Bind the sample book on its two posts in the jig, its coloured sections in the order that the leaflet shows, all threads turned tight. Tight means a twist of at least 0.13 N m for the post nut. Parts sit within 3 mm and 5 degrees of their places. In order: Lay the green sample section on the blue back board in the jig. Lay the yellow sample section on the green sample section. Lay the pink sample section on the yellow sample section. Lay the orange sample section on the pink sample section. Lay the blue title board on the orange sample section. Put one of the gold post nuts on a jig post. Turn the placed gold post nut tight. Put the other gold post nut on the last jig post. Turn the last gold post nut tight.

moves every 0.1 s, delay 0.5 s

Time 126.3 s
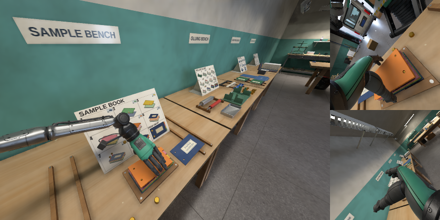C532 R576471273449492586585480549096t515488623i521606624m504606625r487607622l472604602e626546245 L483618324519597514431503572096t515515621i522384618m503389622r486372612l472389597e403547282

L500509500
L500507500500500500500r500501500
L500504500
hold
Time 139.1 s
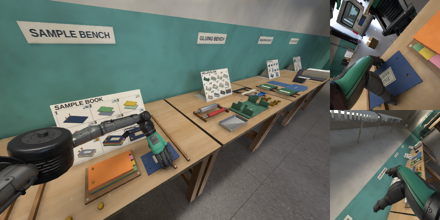C532 R576472273449492586585480549096t515488623i521606624m504606625r487607622l472604602e626546245 L495629338522597508453503588096t514518620i523397624m503397625r487384616l473390598e433557293

Lt500475506
hold
L500500500
L500498500
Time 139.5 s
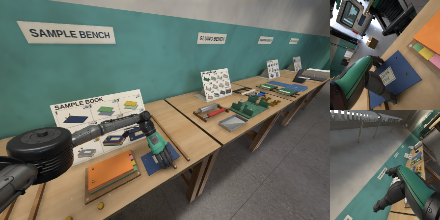C532 R576472273449492586585480549096t515488623i521606624m504606625r487607622l472604602e626546245 L495629339522597509453503588096t515516622i521396623m498396628r486384616l473390598e433557293

L500496500
L500494500
L500492499
L500489500
L500487500l500499500
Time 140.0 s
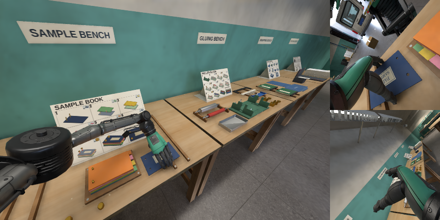C532 R576472273449492586585480549096t515488623i521606624m504606625r487607622l472604602e626546245 L495629339521597509453503588096t515516622i521396623m499396628r487384616l472390598e433557293

L500483501t502495501i500506500
L500479501t501489501i500505500m499501500e496488501
L500479500e495487501
L500483499e497490501
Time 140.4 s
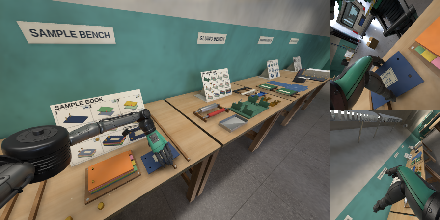C532 R576472273449492586585480549096t515488623i521606624m504606625r487607622l472604602e626546245 L495625338522597509453503588089t513505625i522402625m499401628r487384616l472389598e432556293

L500491499
hold
hold
Lt500525496i500483499m504493496r500509504l499504503
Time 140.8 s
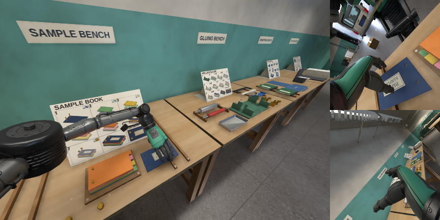C532 R576471273449492586585480549096t515488623i521606624m504606625r487607622l472604602e626546245 L495618338522597508453503588067t515490627i521413626m498404629r487384616l472389597e430552293

L500501500t500530494i500478497m504489496r501506504
L500503500t500532491i500476493m503485494r501500500l500499499
L500504500t500521492i500485494m503486494r501495498l500496497
L500505499t500510495
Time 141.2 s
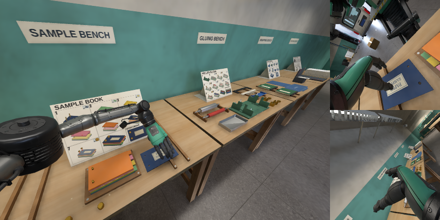C532 R576471273449492586585480549096t515488623i521606624m504606625r487607622l472604602e626546245 L495615338522597508453503588060t515484628i521414626m498404629r487384616l472389597e429549293

L499506499r500498499
L499506500
L499506500
L500506500
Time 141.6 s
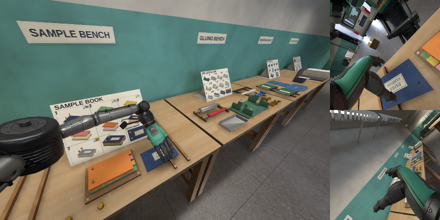C532 R576471273449492586585480549096t515488623i521606624m504606625r487607622l472604602e626546245 L495616338522597508453503588096t515515621i521391622m502392624r488388618l472391599e429550293

L499506500
L500505500
L499505500
L500505499
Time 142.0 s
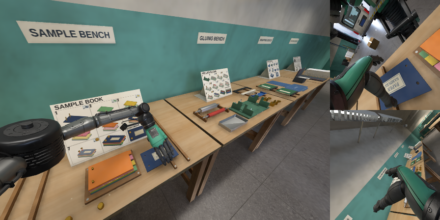C532 R576471273449492586585480549096t515488623i521606624m504606625r487607622l472604602e626546245 L494618338522597508453503588096t515521618i522385619m504385620r488385617l471388597e429551293

L500504499
L500503500
L499502500
L500502500
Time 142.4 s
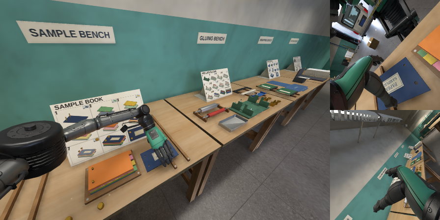C532 R576471273449492586585480549096t515488623i521606624m504606625r487607622l472604602e626546245 L494621338522597508453503588096t515521618i522385619m504385620r488385617l471388597e430553293

L500501500
hold
hold
hold
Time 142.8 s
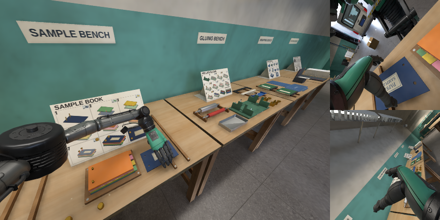C532 R576471273449492586585480549096t515488623i521606624m504606625r487607622l472604602e626546245 L494622338522597508453503588096t515521618i522385619m504385620r488385617l471388597e430554293

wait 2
L499500501
L498501503501500501500
L498501504501501501500
L498501505502501501500
L498501505
L498501505501501501500
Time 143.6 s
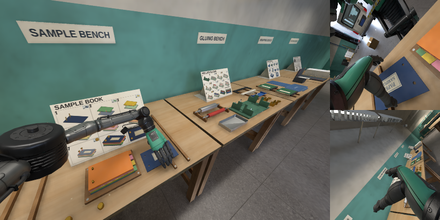C532 R576471273449492586585480549096t515488623i521606624m504606625r487607622l472604602e626546245 L494623338522597508453503588096t515521618i522385619m504385620r488385617l471388597e430554293

L498501505
L498502504501501500500
L499503504
L499505503501500501500
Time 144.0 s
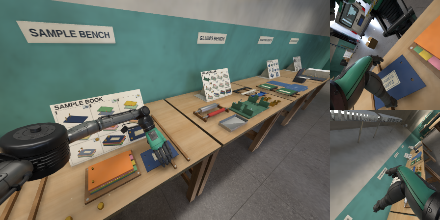C532 R576471273449492586585480549096t515488623i521606624m504606625r487607622l472604602e626546245 L493623340521597510454501589096t515521618i522385619m504385620r488385617l471388597e431554293

L499505502501500501500
L500505501
L500506501
L500506501
